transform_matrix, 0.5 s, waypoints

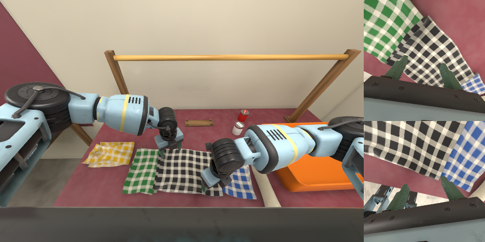R 283 -122 922, -1 0 -100, 49 -87 -1, 76. L 424 52 920, -1 -1 -100, 47 -88 0, 76. Base. Head 0 45. Camera 115 0 1430, 71 0 -70, 0 -100 0
right matrix: 0.872 0.489 -0.012 0.283 0.489 -0.872 0.001 -0.122 -0.010 -0.006 -1.000 0.922; gripper: 0.076
left matrix: 0.883 0.469 -0.010 0.424 0.469 -0.883 -0.010 0.052 -0.013 0.004 -1.000 0.920; gripper: 0.076
base: 0.000 0.000 0.000
head: 0.001 0.782

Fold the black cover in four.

right matrix: 0.997 0.083 -0.007 0.285 0.083 -0.997 0.005 -0.044 -0.007 -0.005 -1.000 0.859
left matrix: 0.998 0.060 -0.011 0.460 0.059 -0.998 -0.012 -0.025 -0.011 0.011 -1.000 0.858
